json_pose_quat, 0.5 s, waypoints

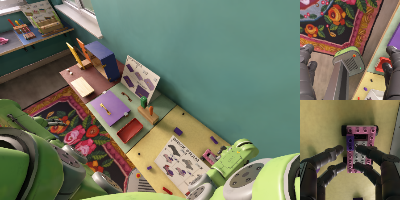R 271 -447 95, 1 0 -100, -73 68 -1, 21, tips 19 -19 146, 18 19 146, -18 15 145, -18 -16 145. L 269 550 328, 0 0 -100, 90 -44 0, 126, tips 18 74 147, 18 -74 147, -18 -74 147, -18 74 147. Base. Camera 103 6 955, 56 4 -82, 8 -100 0
{"right": {"position": [0.271, -0.447, 0.095], "rotation": [0.004, -0.400, 0.916, -0.002], "gripper": 0.021, "thumb": [0.019, -0.019, 0.146], "index": [0.018, 0.019, 0.146], "middle": [-0.018, 0.015, 0.145], "ring": [-0.018, -0.016, 0.145]}, "left": {"position": [0.269, 0.550, 0.328], "rotation": [0.000, 0.849, 0.529, -0.001], "gripper": 0.126, "thumb": [0.018, 0.074, 0.147], "index": [0.018, -0.074, 0.147], "middle": [-0.018, -0.074, 0.147], "ring": [-0.018, 0.074, 0.147]}, "base": [0.000, 0.000, 0.000]}

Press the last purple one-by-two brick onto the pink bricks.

{"right": {"position": [0.392, -0.313, 0.082], "rotation": [0.002, -0.594, 0.804, 0.001], "gripper": 0.027, "thumb": [0.019, -0.022, 0.146], "index": [0.018, 0.022, 0.146], "middle": [-0.018, 0.022, 0.146], "ring": [-0.018, -0.021, 0.146]}, "left": {"position": [0.269, 0.551, 0.328]}}
